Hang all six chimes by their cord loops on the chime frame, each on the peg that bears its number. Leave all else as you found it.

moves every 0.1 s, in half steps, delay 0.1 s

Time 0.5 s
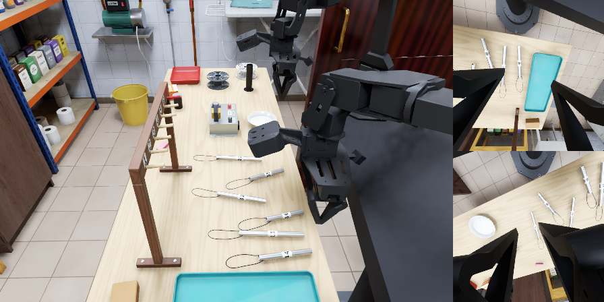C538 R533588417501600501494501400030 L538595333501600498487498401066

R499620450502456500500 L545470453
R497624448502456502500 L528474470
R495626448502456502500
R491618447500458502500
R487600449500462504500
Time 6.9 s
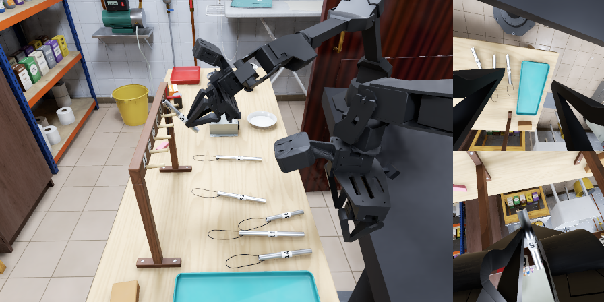C538 R476588387421560491514505401011 L546594325501600498487499401066

R483550485495500548500
R477554479499498548500
R472548474501498548500
R470540470505498548500
R470538470505498546500
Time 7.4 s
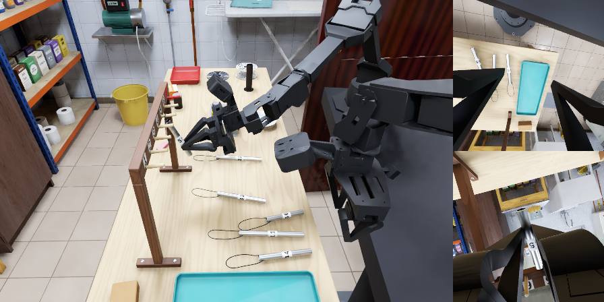C538 R472599385406534492510503401011 L546594325501600498487499401066

R470532470505500546500
R472524470503500542500
R479512477504500534500
R487502483503498524500
hold
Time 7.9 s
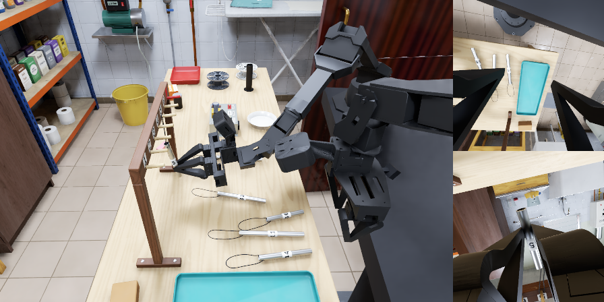C538 R467609380401511493508509401011 L546594325501600498487499401066

hold
R496478494498500508500
hold
hold
R498478496
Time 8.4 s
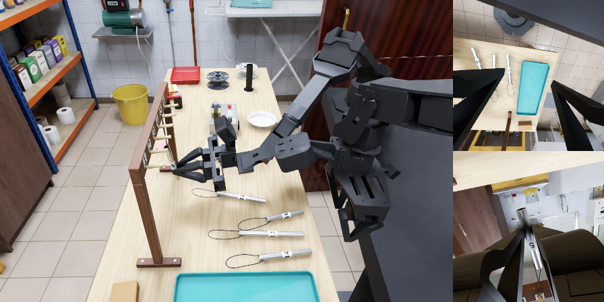C538 R467610380401507492508510401011 L546594325501600498487499401066

hold
R498478496498500504513
hold
R498476496
hold
hold
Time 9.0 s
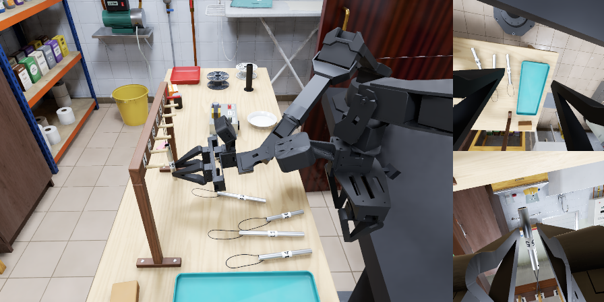C538 R467610380401507492508510401024 L546594325501600498487499401066

hold
hold
R512458497494500498500
R530442498493498490500
R554436497489498477500
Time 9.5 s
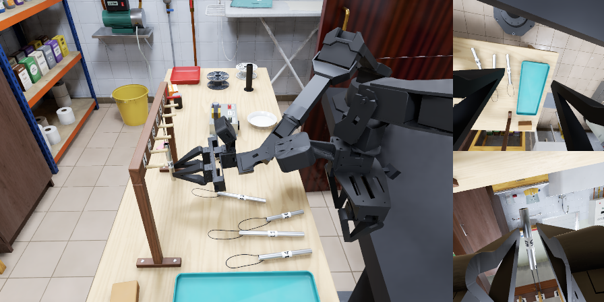C538 R467612380401509493508511401024 L546594325501600498487499401066

R571412492486498469500
R581416487486498463500
R587434481489496457500
R592450474493496455500
R594458468495494454500
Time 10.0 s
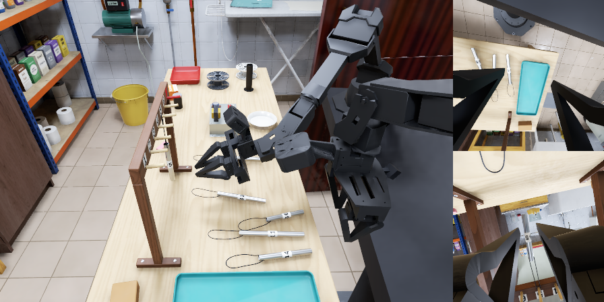C538 R481612380407536492511508401024 L546594325501600498487499401066

R591456462495494456500
R589452457493494455506
R589452455493496455500
R589456455495496456500
R589470457497496456500
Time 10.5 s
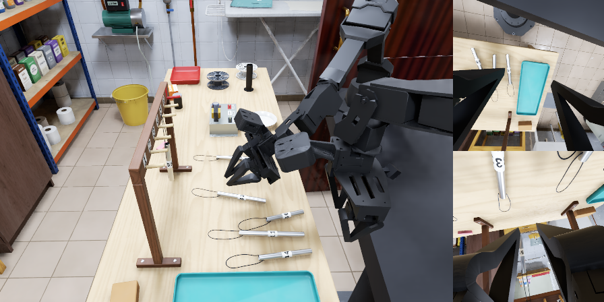C538 R499616375425566493517508402024 L546594325501600498487499401066

R588490463501496454500
R590494466501496454500
R594496464503496452500
R598500464503494450500
R600506464505494448500
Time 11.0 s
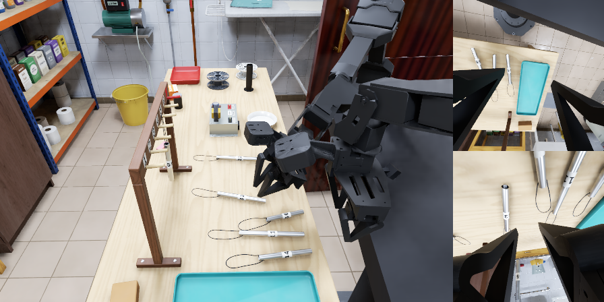C538 R516620370451587495522507403030 L546594325501600498487499401066

R596510466505494450500
R586506467505494454500
R566498472502496466500
R543492479499498478500
hold
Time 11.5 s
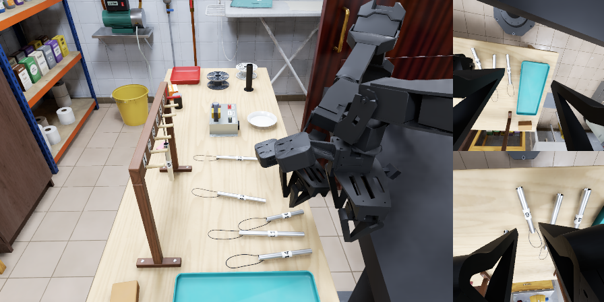C538 R533624366481598499527504404030 L546594325501600498487499401066

hold
R500486492498498500500
hold
R499484492
R499486492
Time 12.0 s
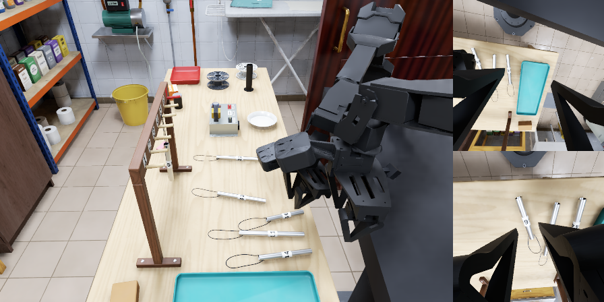C538 R535625365484599500527504404030 L546594325501600499487499401066

R496496494498500496500
R496510496499500490500
R494526498501500482500
R494536502501500478500
R494538502501500478500
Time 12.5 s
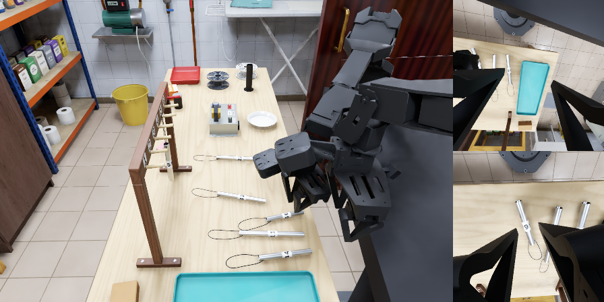C538 R536628365491600501527503404030 L546594325501600499487499401066

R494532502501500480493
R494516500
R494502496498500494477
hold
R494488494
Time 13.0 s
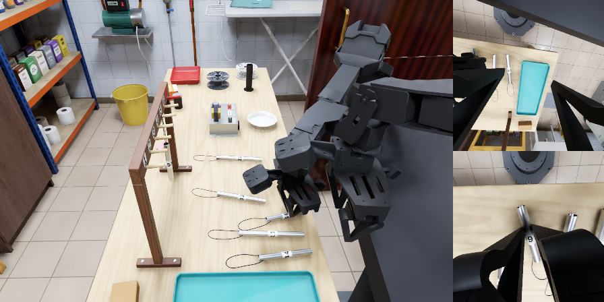C538 R535635366502600503528503404011 L546594325501600499487499401066

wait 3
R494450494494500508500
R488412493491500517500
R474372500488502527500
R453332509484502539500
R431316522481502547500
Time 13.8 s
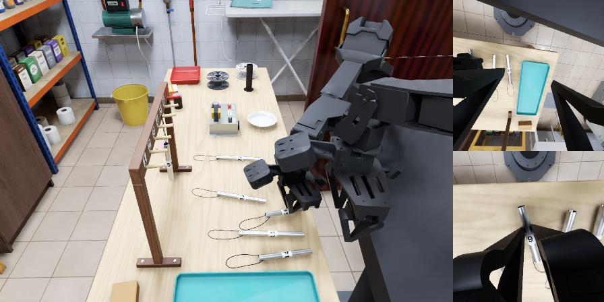C538 R534631367497600503527504404011 L546594325501600499487499401066

R414318537481502551500
R403328550481504551500
R398332556483504551500
R398332556483504553500
R398330554483504553500
